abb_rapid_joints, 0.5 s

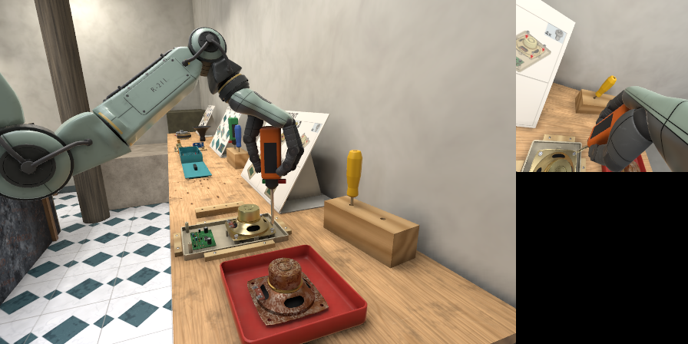R joints -37 14 111 -27 -97 37, 554 263 171, 0 0 -100, 98 -17 0, 36, tips 20 27 148, 28 81 150, 5 83 150, -16 76 146. Torso joints 705. Base. Camera 514 -307 310, 1 97 -26, 100 -2 -4
MoveAbsJ [-37.2,14.4,110.8,-26.5,-97.3,37.3], vmax, fine, tool0;
g_MoveTo 35.7;
Set_thumb [20.0,27.4,148.0];
Set_index [27.8,81.5,149.9];
Set_middle [5.4,82.8,150.2];
Set_ring [-16.3,75.9,145.8];
Set_torso [704.8];
Set_base [0.0,0.0,0.0];

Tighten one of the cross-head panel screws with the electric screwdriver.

MoveAbsJ [-37.5,13.7,109.9,-26.4,-96.0,38.0], vmax, fine, tool0;
g_MoveTo 20.7;
Set_thumb [22.8,63.1,136.6];
Set_index [26.4,57.1,141.6];
Set_middle [6.0,67.1,144.9];
Set_base [0.1,0.0,0.0];
